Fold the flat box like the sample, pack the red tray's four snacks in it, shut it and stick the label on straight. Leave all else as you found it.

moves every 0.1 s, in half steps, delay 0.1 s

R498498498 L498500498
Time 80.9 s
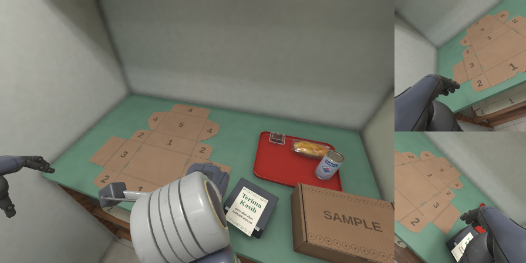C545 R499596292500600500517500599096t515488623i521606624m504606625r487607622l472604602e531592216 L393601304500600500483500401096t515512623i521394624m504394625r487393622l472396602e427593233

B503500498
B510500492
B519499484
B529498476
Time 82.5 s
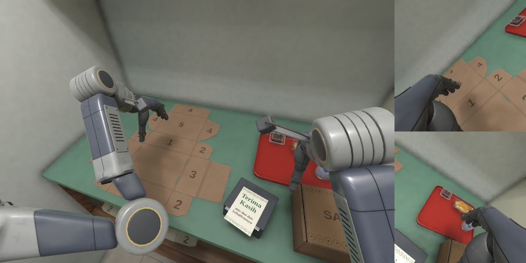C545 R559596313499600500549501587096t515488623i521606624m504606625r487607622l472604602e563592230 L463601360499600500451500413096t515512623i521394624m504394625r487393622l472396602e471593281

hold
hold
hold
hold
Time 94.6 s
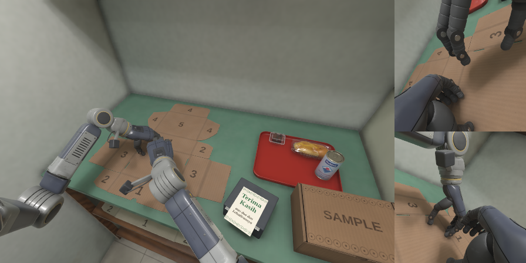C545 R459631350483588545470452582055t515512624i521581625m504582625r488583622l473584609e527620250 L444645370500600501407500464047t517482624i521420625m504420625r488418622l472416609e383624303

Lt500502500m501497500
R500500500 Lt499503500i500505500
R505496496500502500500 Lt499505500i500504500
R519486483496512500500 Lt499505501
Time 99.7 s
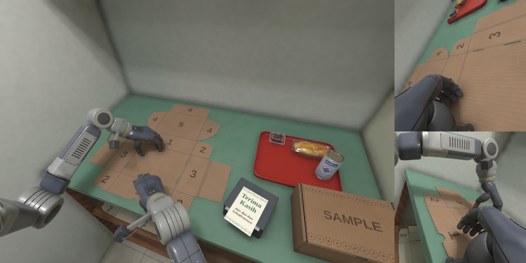C545 R449643319463590523458462582053t516513625i521581625m504582625r488582622l473584609e519633226 L444646370500600501407500464051t515484624i521416625m505421625r488418622l472416609e383624303

R507508521 Li500505500m500500501
Rt493503500 Lt501503501i501505500
R504502509t491505499 Lt501504500m500499500
R502494510t489506499 Lt501505500i501506499m500498500
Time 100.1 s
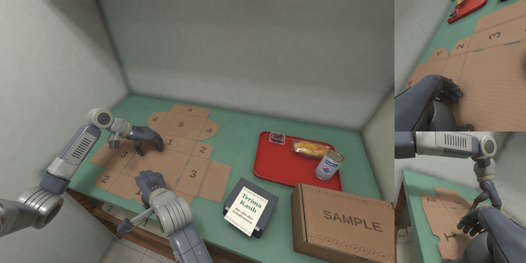C545 R449643322463590522458462582059t522507625i521581625m504582625r488582622l473584609e521632229 L444645370500600501407500464050t515484624i521416626m505421625r488418622l472416609e383624303

R505482511t489507499
R508470514t488509499 Lt501506501i501506500m499497501
R510462520506502498500t487511499 Lm499496501
R511456526508504494500t487512499 Lt501507501i501506500
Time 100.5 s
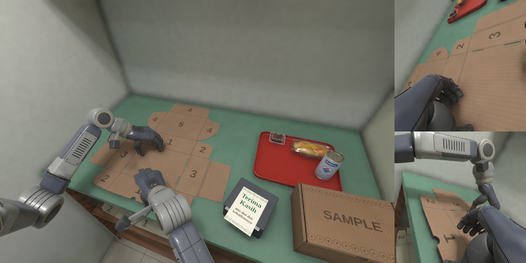C545 R449639322463590522458462583060t520506624i521581625m504582625r488582622l473584609e522631231 L444646370500600501407500464050t515485624i521417625m505421625r488418622l472416609e383624303

R512454534514506492500t487514499 Lt501509501i501507500m500496501
R512456540520508490500t491517499 Lt500511501
R515464546519510488500t490518498 Lm500496501
R514478550517510489500t491519498 Lt501513501
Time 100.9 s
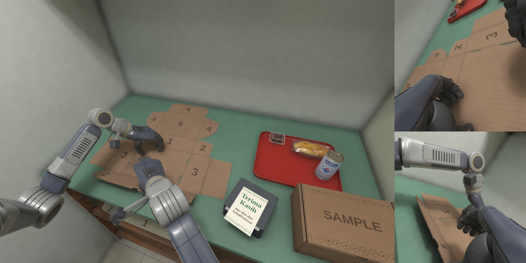C545 R451629327468589531460457581061t515505624i521581625m504582625r488582622l473584609e523629237 L444645370499600501407500464049t515483624i521419625m504420625r488418622l472416609e383624303

R516494559516510491500t492516498e504488524 Lt501514500
R520506570514512492500t497509499 Lt502515500i500504501m501496501
R522516573508514494500t500501500 Li500503501
R521528567503514497500t502498501 Lt501514500i499502501
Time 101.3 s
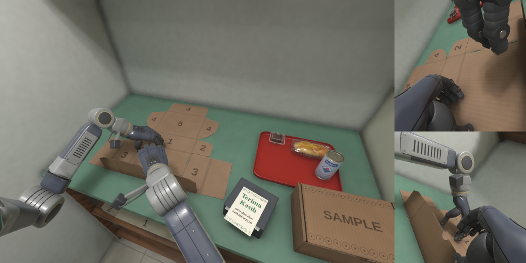C545 R456625339478588543463452579043t507523623i521581625m504582625r488582622l473584609e524626244 L445645370499600501407500464050t515486624i522421625m504420625r488418622l472416609e383624303

R517540558502514499500t503496501 Li499501501m500496501
R515546546500512500500t503494501 Li499501500
R507536527497508499500t504492501 Lt500506500
R503520512t504492501 Lt500504500i499501500
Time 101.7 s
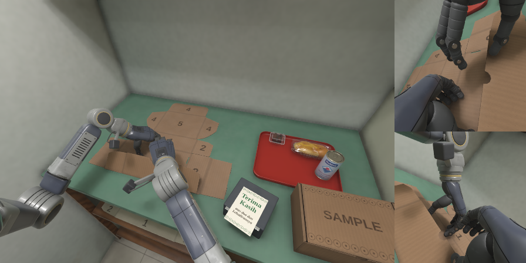C545 R460632352483587546470451582046t511521623i521581625m504582625r488582622l473584609e521625248 L444645370501600501407501465060t515494625i521420626m504417626r488418622l472416609e383624303

Rt504491501 Lt500502500
Rt503489502 Lt501500500i500501500m500499501
R511510495497506499500t504488502 Lt500498500
R528498480493516499500t503487501 Lt500496500m500500501
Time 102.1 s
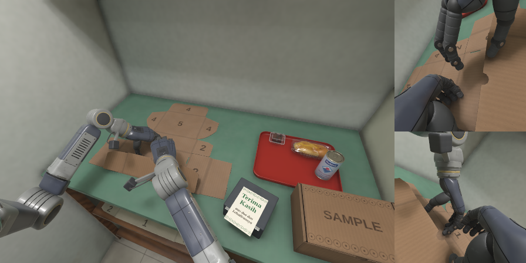C545 R461633353485588545471452583047t513519623i521581625m504582625r488582622l473584609e521624248 L444645370501600501407501464063t515495625i521419626m504416625r488418622l472416609e383624302

R546488459487526499500t501488500 Lt500495500
R555484440481530497500t499493500e499516470 Lt500494500m500501501
R555490428479530496500t499498500e498514468 Lt500492500
R552500422477530497500t498501500e494518464 Lt500491500m500502501
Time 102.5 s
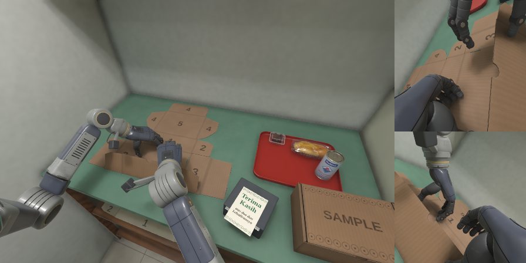C545 R471631341495593537488462592062t517505625i521581625m504582625r488582622l473584609e519629241 L444646370501600501406501465063t516495624i521419625m504416625r488418622l472416609e383624302

R547520424480524499500t498505500e486524451 Lt500489500
R540540434487518499500t499506500e475530430 Lt500488500m500503501
R534532477488508498500 Lt499487500
R529504538484496498500 Lt499486499i499501500
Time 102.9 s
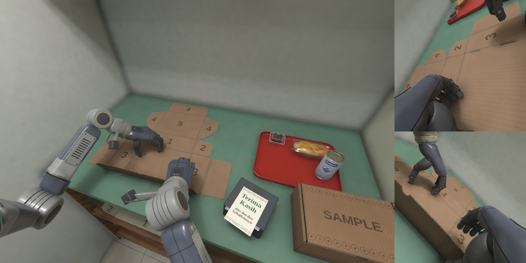C545 R481635327500596527503473596058t515509625i521581625m504582625r488582622l473584609e516633231 L444646370501600501406501465062t516494624i521418625m504416625r488418622l472416609e383624302

R512488577478486498500 Lt500487499m500505500
R482486587474480500500t500501499
R451488576476478499500 Lt500489500m501505501
R428492556482478499500t500503500 Lm501505501
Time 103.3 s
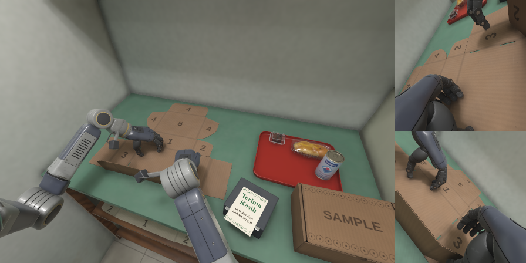C545 R481634341499600509492491599057t515509624i521581625m504582625r488582622l473584609e523619255 L444646370500600501406501465055t515487624i521419625m504417625r488418622l472416609e383624302

R416502528488480498500t501504500 Lt500492500m501505501
R414510501496480500500 Lt500493500m500506501
R424514484500484500500
R444516475502488499500e488506498 Lt500494500i500500501m500507501
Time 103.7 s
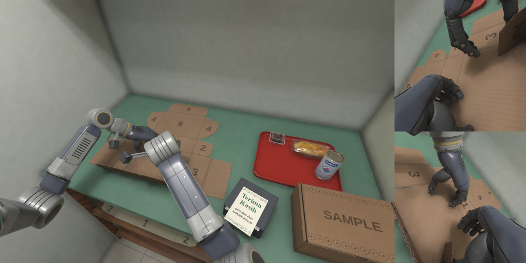C545 R466635345499600501478499597054t514513624i521581625m504582625r488582622l473584609e518614263 L444646370500600501406500465053t515486624i521419625m504416625r488418622l472416609e383624302

R467512479
R488506492501498502500 Lt500495500
R497502499t501500501 Lm500507500
Rt501499501 Lm500508500
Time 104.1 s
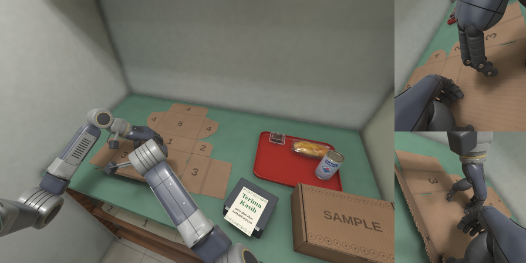C545 R457637341499600502472498596053t515514624i521581625m504582625r488582622l473584609e516615263 L444645370501600501406501465053t515486624i521419626m504417626r488418622l472416609e383624302

Lt500496501i500499500
Rt500498500
hold
R510500509 Lt500498500
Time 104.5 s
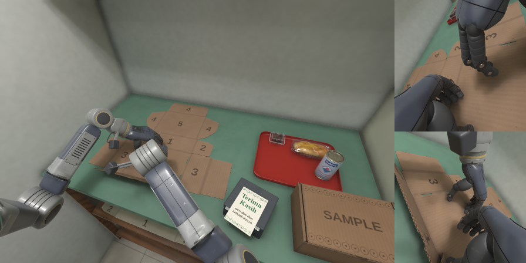C545 R457637341499600502472497596054t515513625i521581625m504582625r488582622l473584609e516616263 L444645370500600501406500465051t515486625i521419626m504420626r488418622l472416609e383624303

R531496524503498501500 Li500499500
R555492538507496501500 Lm500504500
R573488546512494504500 Lt500499500i500498500
R584484546518494506500
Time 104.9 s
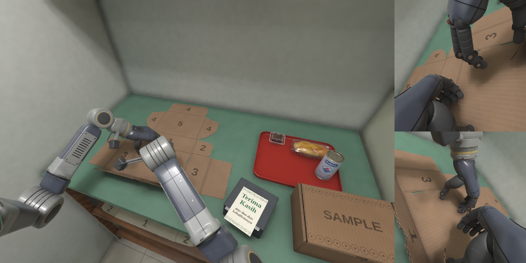C545 R464635346498600505471495596054t515512625i521581625m504582625r488582622l473584609e519615262 L444645370500600501406500465051t515486625i521419625m504420625r488418622l472416609e383624303

R591480538525496509500 Lt500499500m500503500
R592482535531496511500 Lt500499500
R590488541532496510500 Lt500499500m500502500
R586496551530496509500e528506473 Lt500500501
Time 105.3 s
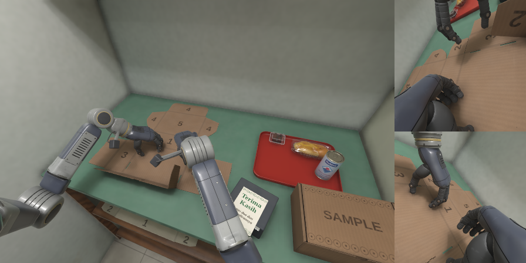C545 R484631355491597523468476592055t515512625i521581625m504582625r488582622l473584609e526618255 L444645370500600501406500465052t515486624i521419625m504420625r488418622l472416609e383624303

R579506560525496509500e523492493 Lt500501500i500497500m500502500
R571514566520498502500e515484509
R560524566516498491500 Lm500501500
R539532558509498479500 Lt500502501
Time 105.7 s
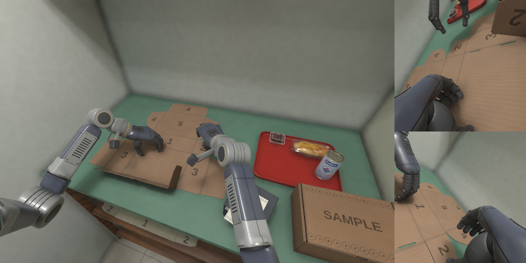C545 R502632368485590541467457584055t515512625i521581625m504582625r488582622l473584609e531617253 L444646370500600501406500465052t515486624i521419625m504420625r488418622l472416609e383624303

R513536542500498470500 Lt500502501m500500501
R495540526497498473500
R490540513498500486500 Lm500500501
R485534506 Lt500503501
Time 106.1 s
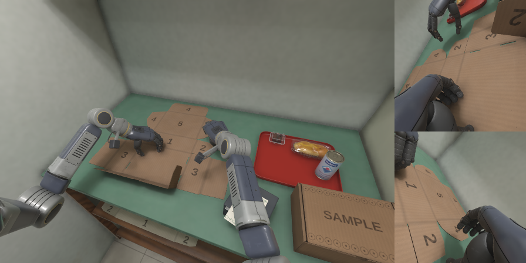C545 R507639378501590543459461582055t515512625i521581625m504582625r488582622l473584609e530612259 L444646370499600501406500465052t515486624i521419625m504420625r488418622l472416609e383624303

R479518507 Lt500504500i500497501m500499501
R479508507
R475508508 Lt500505500
R479506507t503500500 Lm500498501
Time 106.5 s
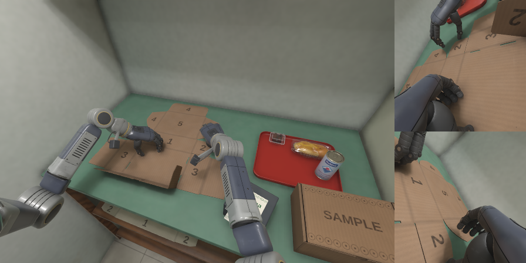C545 R504643379503590543458462582055t512512624i521581625m504582625r488582622l473584609e527612261 L444646370500600501406500465052t515486624i521419625m504420625r488418622l472416609e383624303

Rt505501500 Lt500505501
R492502501t507503500 Lt500506501
R491494499t508504500 Li500496501m500497501
R489484500t509505500
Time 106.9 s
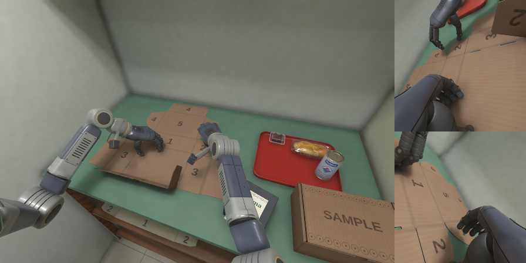C545 R503643380503590543458462583057t510509624i521581625m504582625r488582622l473584609e527612262 L444645370500600501407500465052t515486624i521419625m504420625r488418622l472416609e383624303

R488474503t509506500
R484468504t510508500 Lt500506500m500496501
R478464505500502506500t510509500 Lt500507500i499495501
R473462507501502513500t511510500
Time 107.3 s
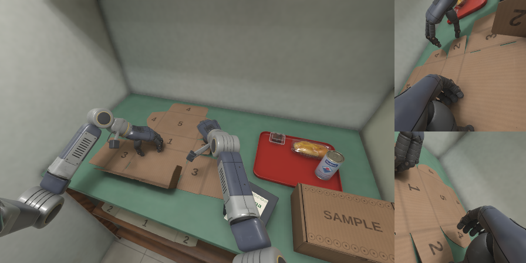C545 R502637380503590543458462583059t511507624i521581625m504582625r488582622l473584609e527610262 L444645370500600501406500465052t515486624i521419626m504420625r488418622l472416609e383624303

R469466509500502515500 Lt500507500i500494500
R467472509500504515500t513512500 Lt501508500i500494500m500497500
R463480511501504517500
R458488513501504517500t514513500 Li500494500
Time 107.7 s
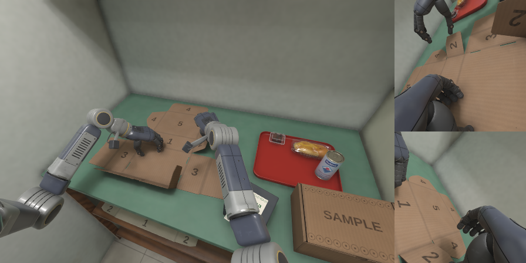C545 R499629381497590543463459583058t511508624i521581625m504582625r488582622l473584609e527609264 L444645370500600501406501465053t515487624i521420626m504418625r488418622l472416609e383624302

R452496515501504517500t514513500e485496511
R449506519499504518500t514512500 Li501494500
R454520519498504516500 Lt502510500i501494500
R462518518500502511500t501497501
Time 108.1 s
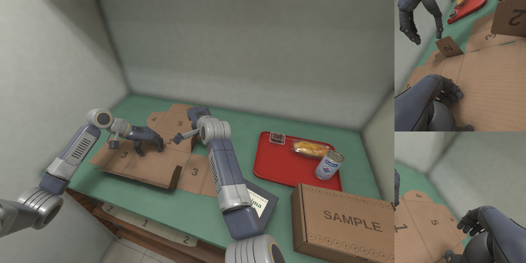C545 R488625384486589543471455584042t527524623i521581625m504582625r488582622l473584609e522607268 L444646370500600501407500465053t515486624i521418625m504417625r488418622l472416609e383624302

R467518514499502509500t499493501 Lm499500501
R470520512497502508500t497491501
R468524511497500508500t495492501 Lt501510501m499500501
R468528511496500506500t493493501
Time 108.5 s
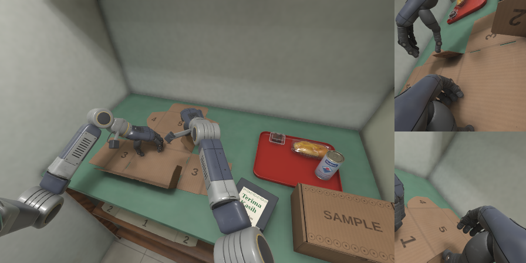C545 R482628387482589542475454585048t526518624i521581625m504582625r488582622l473584609e519607270 L444646370500600501406500465053t515487624i521419625m504417625r488418622l472416609e383624303

R474534511496500506500t492494500 Lt501510501m499500501
R479538511495500509500t492496500
R482546509495502509500t494498500
R488540507496502506500t496499500 Lt501511500m499500501
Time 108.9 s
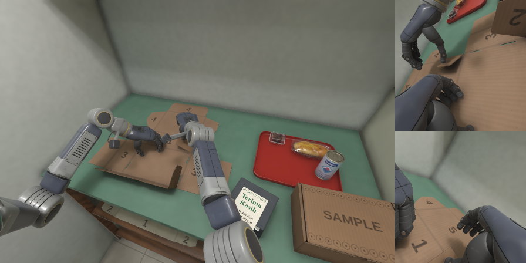C545 R476636389476589539477456587055t516511625i521581625m504582625r488582622l473584609e514606272 L444645370500600501406500465053t515487624i521419625m504418625r488418622l472416609e383624303

R494520502
R498508501 Li500493501m499501501
Rt500501500 Lt501511500
hold
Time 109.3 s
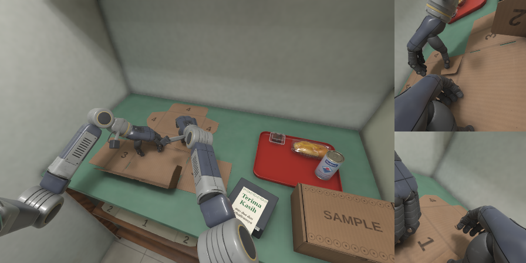C545 R475640389474589538479457588056t513511625i521581625m504582625r488582622l473584609e512605273 L444645370500600501406500465054t515488624i521419625m504418625r488418622l472416609e383624303

R502498499500500496500 Lm500501501
R511476495502500490500t501501499
R526450489507502486500t502501500 Lt500504500
R541436479510502483500 Lt500502500m500502501
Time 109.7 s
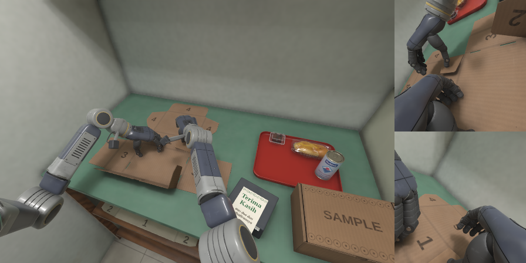C545 R476638389477590538478457588055t513512624i521581625m504582625r488582622l473584609e513606272 L444645370501600501406501465061t516494624i521418626m504417625r488418622l472416609e383624302

R557442470509500485500 Lt499501500
R571462462506496493500e556518462 Lt499500500
R579482456506494500500e556522453 Lt499499500
R582496451505494502500 Lt499498500i500494500m499503501
